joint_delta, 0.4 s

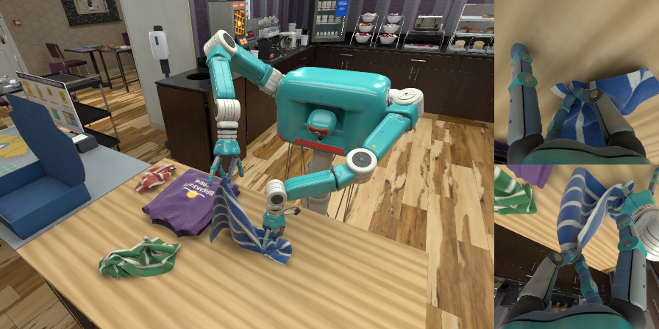R joints 123 45 -128 91 -58 37 146, 569 -161 1094, 35 17 -92, 7 98 21, 0, tips 0 -7 125, 75 0 122, 0 5 127, -75 0 122. L joints 68 0 -71 45 -114 77 146, 484 -27 813, 0 -1 -100, 1 100 -1, 0, tips 0 2 122, 84 0 118, 0 -11 123, -78 0 120. Torso joints 507. Base. Camera 1112 249 1590, -71 -44 -55, -51 86 -2

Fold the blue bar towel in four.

R516505490520493492518500t500528479i501500500m500456464r500500500 L515555507605515545497500t500478482i500500500m500533474r502500501 B500500500
